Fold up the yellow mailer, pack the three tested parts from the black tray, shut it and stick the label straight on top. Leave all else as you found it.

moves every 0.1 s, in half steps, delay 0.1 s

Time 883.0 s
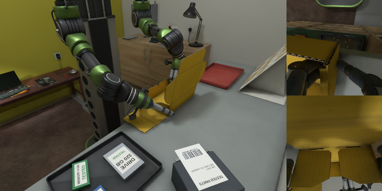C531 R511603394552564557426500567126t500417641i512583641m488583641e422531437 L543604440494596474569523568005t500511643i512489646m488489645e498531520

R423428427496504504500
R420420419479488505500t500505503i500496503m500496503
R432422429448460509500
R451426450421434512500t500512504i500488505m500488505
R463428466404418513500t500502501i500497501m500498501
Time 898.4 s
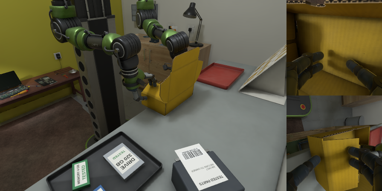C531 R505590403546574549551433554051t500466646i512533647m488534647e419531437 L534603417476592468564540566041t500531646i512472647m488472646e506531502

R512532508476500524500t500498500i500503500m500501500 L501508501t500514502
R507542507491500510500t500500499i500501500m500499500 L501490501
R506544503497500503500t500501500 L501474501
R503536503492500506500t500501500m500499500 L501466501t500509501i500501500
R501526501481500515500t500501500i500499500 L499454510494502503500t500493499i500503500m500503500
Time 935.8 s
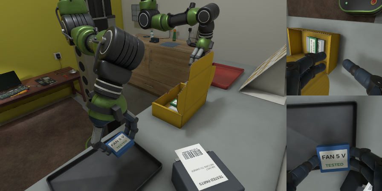C531 R484583328512599508570486570052t500465645i512534646m488534647e442527408 L562578433467587462557550565029t500524645i512477646m488477646e510531504

R561482629519492485500
R564482629521492486500
R562482630519490488500
R568484622517492491500
R574490611511494494500
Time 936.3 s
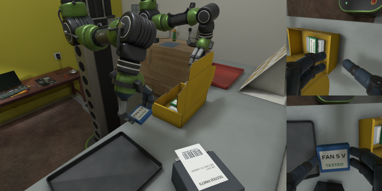C531 R497579354520596520565472571052t500465645i512534646m488534647e439530418 L562578433467587462557550565029t500524645i512477646m488477646e510531504

R582496600
R586500593
R587500591
R587500588
R587504588500500500500
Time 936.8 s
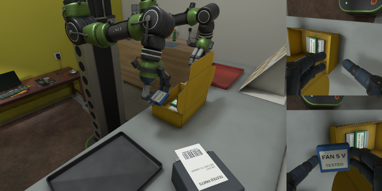C531 R516577376522594524562467571052t500465645i512534646m488534647e443529421 L562578433467587462557550565029t500524645i512477646m488477646e510531504

R587514585499500501500
R589522584497500503500
R590528582496500504500
R574524568496500504500
R547514543
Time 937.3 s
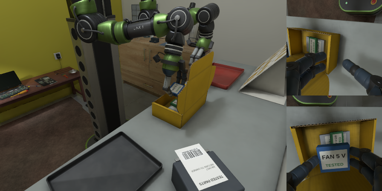C531 R534580392520595523563470572052t500465645i512534646m488534647e454527422 L562578433467587462557550565029t500524645i512477646m488477646e510531504

hold
R503502506
hold
hold
R499520501490500507500
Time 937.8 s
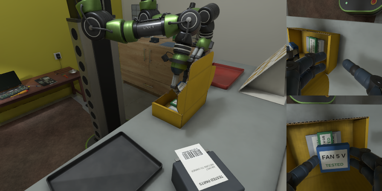C531 R539581396519596522563471572052t500465645i512534646m488534647e456526422 L562577433467587462557550565029t500524645i512477646m488477646e510531504

R500540503481500515500
R502556504474500520500
R502562504471500522500
R500564506473500521500
R500562506475500521500
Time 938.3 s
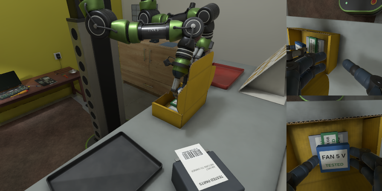C531 R539590396508599509565488575052t500465645i512534646m488534647e463524423 L562578433467587462557550565029t500524645i512477646m488477646e510531504

R499552504
R499540501490500507500t500509499i500493499m500492499
Rt500503500i500498500m500497500
R497512500t500499500i500501500m500501500
Rt500498500i500502500m500502500
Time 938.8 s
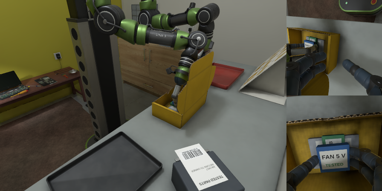C531 R539599396500600499566501575054t500464645i512535647m488535647e468521424 L562578433467587462557550565029t500524645i512477646m488477646e510531504

Rt500497500i500503500m500503500
Rt500496500i500504500m500504500
Rt500493500i500507500m500507500
Rt500495500
hold
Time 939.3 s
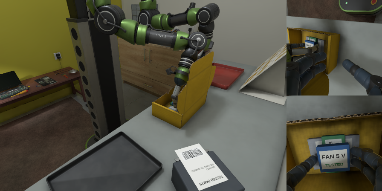C531 R539599397500600499566501575064t500459645i512539647m488539647e468521424 L562578433467587462557550565029t500524645i512477646m488477646e510531504

hold
R497496500501500499500
R497470500508500494500
R496442499515500487500 L494502497499500499500
R496424496522500482500 L481508482497500492500
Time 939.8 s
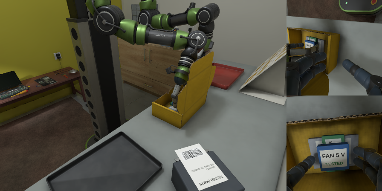C531 R539597397501600501566498575070t500456645i512543647m488543647e467522424 L562578433467587462557550565029t500524645i512477646m488477646e510531504

R493424496525500479500 L464514465496500483500
R493426496527500476500 L454520452500500476500
R494428497527502473500t500504500i500496500m500496500 L454524452504500471500
R494428497523522466500t500512500i500488500m500488500 L461530456513498468500
R493426502517544461500t500512500i500488500 L469534466518496468500
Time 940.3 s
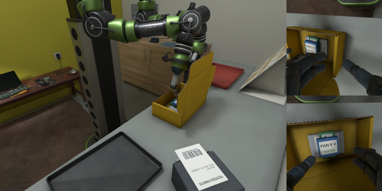C531 R539581396518597518564475572067t500458645i512541647m488541647e458526422 L555581426479590462563542565029t500524645i512477646m488477646e506531506

R493422505515564457500t500512500i500488500m500488500 L479528478517496475500
R493420505514572456500t500503500i500498500m500498500
R495420506517576458500t500511497i500492498m500491498
R496420504520576461500t500502500i500498500m500498500
R497418503524576462500t500510498i500492499m500492499
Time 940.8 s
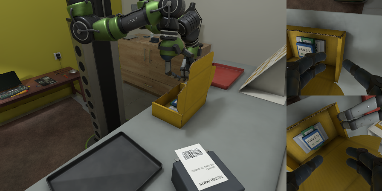C531 R539563397555583509577445531036t500474644i512527646m488527646e443530425 L552585422492595470566528569029t500524645i512477646m488477646e506531504

R500418500525576464500t500499502i500499501m500499501
R504416496528576466500t500505499i500495499m500495499
R511418491531576469500t500497501i500501500m500501500
R525428479537576472500i500501500m500501500
R534442469537570474500
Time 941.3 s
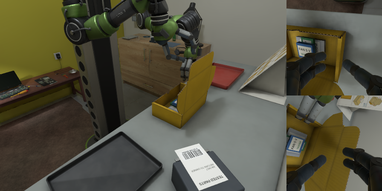C531 R540547395572568490567427484031t500476645i512524646m488524646e437531427 L552585422492595470566528569029t500524645i512477646m488477646e506531504

R531464472529550483500i500501501
R518484484517528491500
hold
R500500500
hold
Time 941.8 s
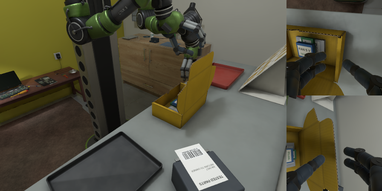C531 R545541391574564480551426456034t500474645i512526647m488525646e440530425 L552585422492595470566528569029t500524645i512477646m488477646e506531504

hold
R510522493t500501500i500499500 L499526501
R521542484t500507498i500494498m500495499 L499552501
R529560478500498500500t500503500i500496500m500497500 L497576503500498500500
R529562478t500504499i500496499 L497578503t500496500i500504500m500503500
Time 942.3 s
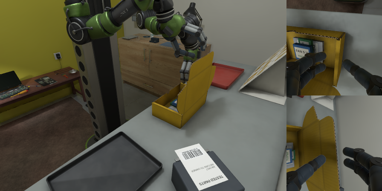C531 R547545389574564480551426456029t500477644i512523646m488523646e441530425 L552590422492595470566528570029t500524645i512477646m488477646e506531504

R511546491499498499500t500510497i500492498m500492498 L497558503t500495500m500504500
R490528507t500503501i500496501m500496501 L499532501t500495500i500504500
R473512521497500497500t500501502i500502501m500497501 L499512501t500495500i500504500m500504500
R466506528t500500502m500498501 L499506501t500495500i500504500m500504500
R466508528t500503501m500495500 Lt500495500i500504500
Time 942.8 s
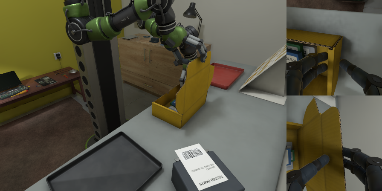C531 R547552389575563480551425457020t500482645i512521647m488518647e438531426 L552599422492595470566528570017t500517645i512483646m488483646e506531504

R470510527500500500500t500505500m500495500 L499504501t500495500i500504500m500504500
R473512524501500501500t500505500m500495500 L499504501t500495500i500504500m500504500
R475514521500500500500t500505500m500500499 Lt500495500i500504500
R488514510493500490500t500505500m500501500 L497504500t500501500i500505500m500504500
R503516497482500478500t500505500 Lt500496498i500503499m500503499
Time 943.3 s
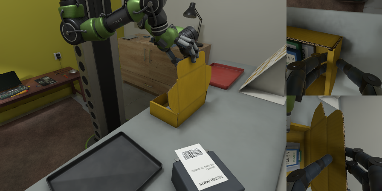C531 R542554394575563480551425457013t500489646i512522647m488515647e433531428 L552599423492595470566528570008t500511646i512487647m488486647e506531503

R515516487475500469500t500505500 Lt500486493i500509496m500510496
R522518482470500464500t500506497i500494498m500495498 Lt500477488i500515493m500516493
R523518481469500463500t500513492i500487496m500487495 Lt500476487i500517492m500518492
R525522479469500463500t500520487i500479492m500481491
R523526478469500463500i500479493m500481492 Li500518492m500518492
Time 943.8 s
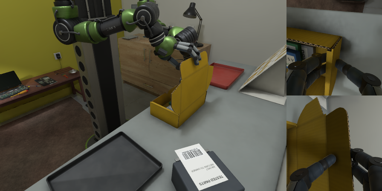C531 R546556391586541470533410472005t500495643i512521646m488514646e424531432 L552599422492595470566528570004t500509644i512488646m488487646e506531503

R523528478467500462500m500483493 Lt500479488
R519530482467500462500t500516491i500483494
R516532485467500462500
R512532487467500462500t500513493m500483493
R511534488467500462500i500482493m500482492
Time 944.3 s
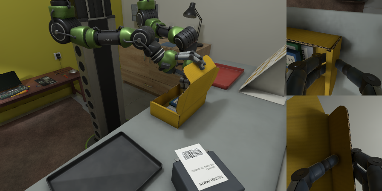C531 R551561386593508465506400495000t500500641i512519646m488513646e419531433 L552599422492595470566528570004t500509644i512488646m488487646e506531503

R511534488469502463500
R509534490472502466500
R505528494479500475500t500510494m500481491
Rt500510495
Rt500509495
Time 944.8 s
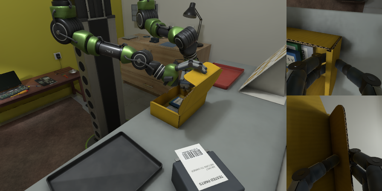C531 R553564384592481465485402513000t500501641i512517645m488513646e422531433 L552599422492595470566528570004t500509644i512488646m488487646e506531503

hold
Ri500485494
hold
R492502506506500508500
R479490516515500519500t500509495m500480491
R469482525522500529500t500505498i500492497m500490496 Lt500480489i500519491m500519491
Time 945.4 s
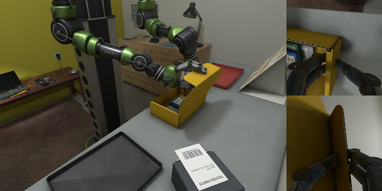C531 R552564385592482465486402513000t500500641i512516645m488512645e420531433 L552599422492595470566528570004t500509644i512488646m488487646e506531503

R464478530527500533500t500501500i500501500m500500501
R464478530527500533500t500499500i500502500m500502500 Lt500489495i500510496m500510496
R469478525528500531500t500498500i500502500m500503500 Lt500499500i500501500m500500501
R473480524527500530500t500496500i500502500m500503499 Lt500501500i500499500m500498500
R477480519527500530500t500485502i500507500m500508500 Lt500502500i500497500m500497500
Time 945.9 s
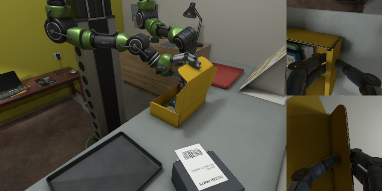C531 R546560390593509464507400494003t500498641i512520646m488515646e414530435 L552599422492595470566528570006t500510645i512487647m488486647e506531503

R484482515525500531500t500479502i500510500 L499484501t500503499i500497499m500497499
R493482507525500531500t500483503i500508501m500505501 L499452501t500510500i500492500m500492500
R484472515524498530500t500490502m500503500 L499422501t500513501i500490500m500491500
R459454536521498525500t500495501i500500501m500502500 L500406500i500493500m500494500
R435450533506486517500t500496501m500503500 L506412505496508502500t500507501i500495500m500496500
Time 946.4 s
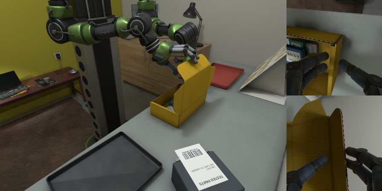C531 R543556393588535468528407477032t500477645i512530647m488523646e417531434 L552591423492595470566528570026t500521645i512478646m488478646e506531504

R429462503483464504500i500496500 L518432513490522505500
R432482465463442496500 L528454523485536505500
R437494442450428489500 L537466528482544505500t500501500
R439496433443424488500 L539472528479546502500
R440498432439426490500 L542470528479548500500
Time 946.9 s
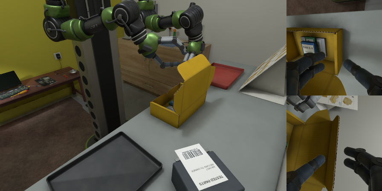C531 R530550391594533492533406502034t500474646i512526647m488525646e411529441 L556579426483592465577535554034t500526646i512475646m488475646e505531508

R443498432435428492500 L541468527477546495500
R445498433432430492500 L541466527478546491500
R445498433429432495500 L539466522477544487500
R448500433428436499500 L539462520477544484500
R454506428425438502500 L540462515478542480500
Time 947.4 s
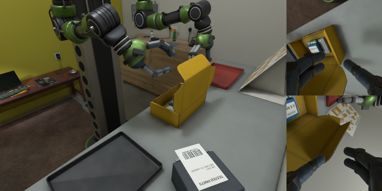C531 R520549379592531522516416551034t500474646i512526647m488525646e418530442 L564572430474587459589538524034t500526646i512475646m488475646e504531510

R461512427422440505500 L540460510478540477500
R471518425422442508500 L540460501479538473500
R481524426420446511500 L536460490479536470500
R500528435420448513500 L530466476479534467500
R525532449419450515500 L520474461480532463500
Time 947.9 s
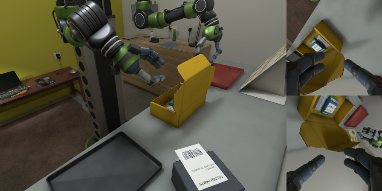C531 R512552364577551537488454588034t500474646i512526647m488525646e425531433 L572564431475584453597524492034t500526646i512475646m488475646e503531511

R547532470417454519500 L509482451480528460500
R563532490416456521500 L503488446481524458500
R558524505429466519500 L501492455484518464500
R539514508454478512500 L499496472
hold
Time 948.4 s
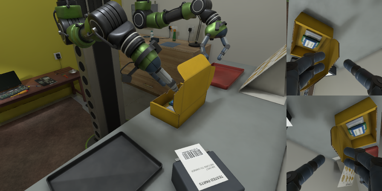C531 R521559357556580520458506591034t500474646i512526647m488525646e429531428 L576560420488583445595494470034t500526646i512475646m488475646e501531512

hold
R499502501
hold
R500506503t500504500i500495500m500496500 L499506499500502500500t500496500i500504500m500504500
R506522511500502500500t500505500m500495500 L495522487500504500500t500495500i500505500
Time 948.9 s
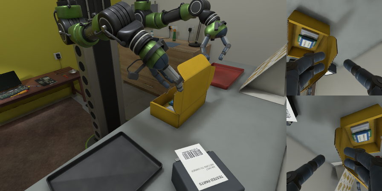C531 R522559357555582517456511589034t500474646i512526647m488525646e429531429 L575559419490582444595491469034t500526646i512475646m488475646e501531513

R515540519500504500500i500495500 L493540475500506500500m500504500
R520556526500506500500t500506498i500495499m500496499 L489556465500508500500t500494498i500504499m500504499
R521558527500506500500t500503500i500496500m500497500 L488558462499508499500t500497500i500503500m500503500
R512544522500508500500t500504500i500495500m500496500 L489544474499504499500t500496500i500504500m500504500
R505526515501508499500t500503501i500496500m500496501 L491524489499498499500t500497501i500504501
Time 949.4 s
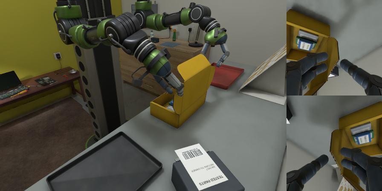C531 R525568361555582516459510591020t500481645i512518646m488519646e427531430 L574568414487582445593491465021t500519645i512481646m488481646e503531511

R496510510501508499500t500504500i500495500m500496500 L492508500500492500500t500496500i500504500m500504500
R493502507501508499500t500504500i500495500m500495500 L492502506500490500500t500496500i500505500m500504500
R493500507501508499500t500505500i500495500m500495500 L492502506499490501500t500495500i500505500m500504500
R493502507501510499500i500495500m500495500 L490502507499490501500i500505500m500504500
R491502516503520497500t500505500i500495500m500495500 L483502509496480502500t500495500i500505500m500504500
